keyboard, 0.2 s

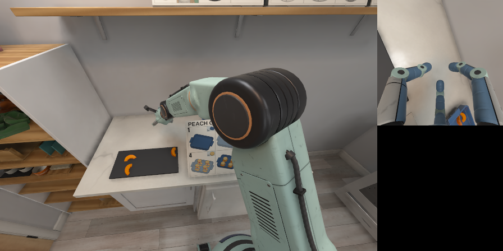R -161 475 552, -38 72 58, 67 -21 71, 41, tips 0 -28 146, 25 14 146, -25 14 146. Base. Camera 656, 0 69 72, 100 0 0

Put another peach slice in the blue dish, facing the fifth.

> a41 f10 s37 k4 q2
